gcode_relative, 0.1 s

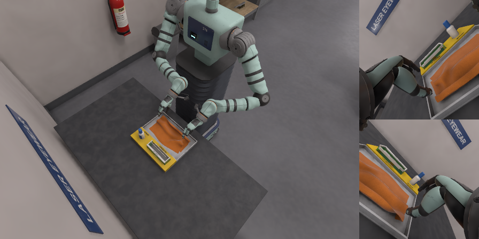R 455 95 91, 36 0 -93, 93 1 36, 35, tips 13 7 104, 13 71 105, 5 37 62. L 454 297 92, 38 0 -92, -92 -2 -38, 34, tips 13 -7 105, 13 -71 105, 5 -36 63. Base. Camera 872 637 1083, -39 -38 -84, -71 70 2

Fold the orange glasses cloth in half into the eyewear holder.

T1 G91 G1 X4.1 Y0.0 Z18.5 A-0.1 B2.0 C0.0 S34.3
T2 G91 G1 X4.1 Y-0.1 Z18.5 A0.0 B2.1 C-0.2 S34.8
